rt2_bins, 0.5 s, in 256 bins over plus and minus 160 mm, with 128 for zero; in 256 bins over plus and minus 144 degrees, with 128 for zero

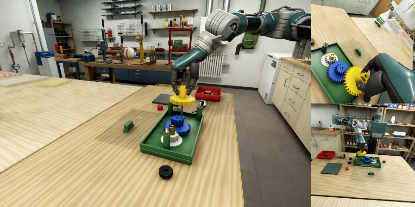R 492 -166 130, 0 1 -100, 92 39 0, 8, tips 15 31 124, 15 63 125, 7 45 62, -10 43 56, -22 42 51. Base. Camera 383 331 290, 35 -86 -37, -93 -38 -1

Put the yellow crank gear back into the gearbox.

0 128 128 119 128 128 128 255 128 128 128 128 128 128 128 128 128 128 128 128 128 128 128 128 128 128
